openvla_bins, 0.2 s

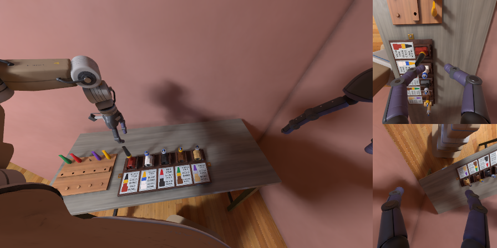R 295 29 258, 0 70 71, -94 -25 24, 126, tips 0 -74 146, 0 74 147. L -299 56 590, 1 71 71, -15 -70 70, 39, tips 0 28 146, 0 -28 147. Base. Head 20 45. Camera 651, 0 -70 -71

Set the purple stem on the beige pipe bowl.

128 128 128 128 128 128 255 128 128 128 128 128 128 94 135 140 128 128 128 79 128 128 128 128 128 128 128 128 128 128 128
